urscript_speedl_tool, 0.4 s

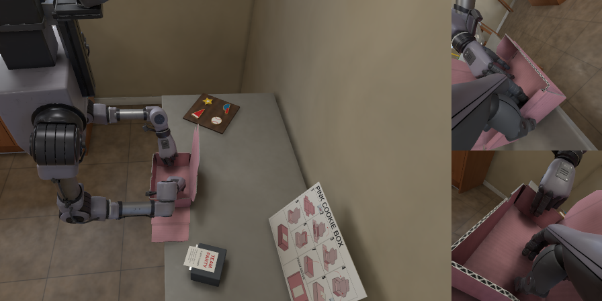R -128 1234 780, 9 100 2, 6 -2 100, 41, tips 15 20 124, 23 76 126, 5 75 125, -11 40 66, -27 38 59. L -162 1209 956, 26 94 21, -10 -19 98, 14, tips 16 -33 124, 22 -62 125, 5 -62 124, -12 -42 57, -28 -39 52. Base. Camera 1252, 6 76 65, 100 -8 0

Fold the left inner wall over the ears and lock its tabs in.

speedl(in_tool([0.000, 0.000, 0.000, 0.00, 0.00, 0.00]), a=5) # right
rq_move(121) # right
set_thumb([0.000, 0.000, 0.000]) # right
set_index([0.000, 0.000, 0.000]) # right
set_middle([0.000, 0.000, 0.000]) # right
set_ring([0.000, 0.000, 0.000]) # right
set_little([0.000, 0.000, 0.000]) # right
speedl(in_tool([0.000, 0.006, -0.004, 0.27, 0.00, -0.09]), a=5) # left
rq_move(255) # left
set_thumb([0.002, -0.012, -0.010]) # left
set_index([-0.001, 0.004, -0.003]) # left
set_middle([0.000, 0.003, -0.002]) # left
set_ring([0.000, -0.002, -0.003]) # left
set_little([0.000, -0.002, -0.002]) # left
set_base([0.000, 0.000, 0.000])
